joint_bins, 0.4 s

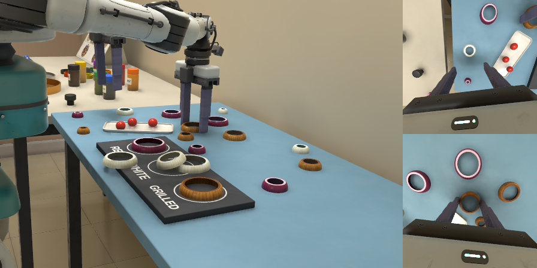R joints 79 -13 -79 33 73 -88 40, 569 45 15, 0 0 -100, 9 -100 0, 66. L joints 68 58 -62 113 81 -101 53, 431 279 95, 5 0 -100, 4 -100 0, 85. Torso joints 380. Camera -146 -954 361, 57 77 -29, 81 -58 5

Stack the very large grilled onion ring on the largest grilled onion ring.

138 152 122 173 142 117 150 129 131 110 124 117 118 129 125 169 128
